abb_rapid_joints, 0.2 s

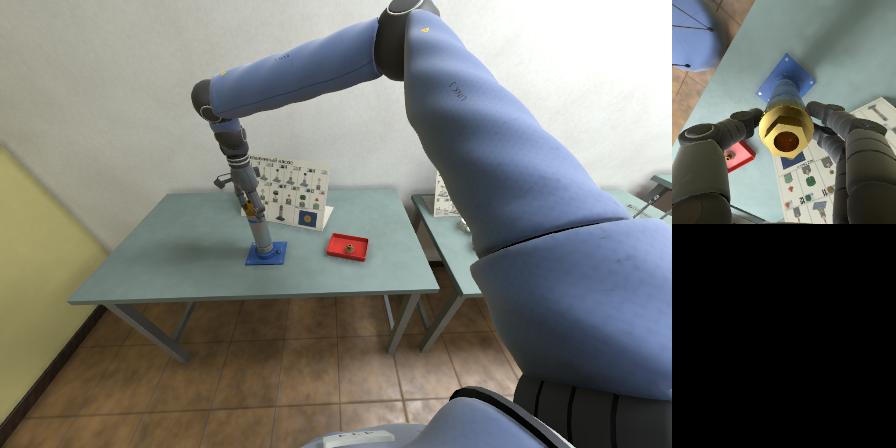R joints 113 9 -114 88 -72 23 145, 805 75 223, 0 -1 -100, 92 39 -1, 53, tips 0 -38 176, 15 38 178, -15 38 178. Torso joints 641. Base. Head -16 41. Camera 139 -26 704, 72 -21 -66, -28 -96 0
MoveAbsJ [112.8,8.9,-113.5,87.6,-71.6,23.0,145.0], vmax, fine, tool0;
g_MoveTo 53.4;
Set_thumb [0.0,-37.8,175.9];
Set_index [15.2,38.0,178.1];
Set_middle [-15.2,38.2,178.4];
Set_torso [640.8];
Set_base [0.0,0.0,0.0];
Set_head [-16.1,41.0];

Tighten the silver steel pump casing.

MoveAbsJ [114.1,8.8,-113.3,87.4,-72.2,24.4,145.6], vmax, fine, tool0;
g_MoveTo 61.8;
Set_thumb [0.0,-44.4,175.9];
Set_index [15.2,43.9,178.1];
Set_middle [-15.2,44.1,178.4];
Set_head [-15.9,41.1];
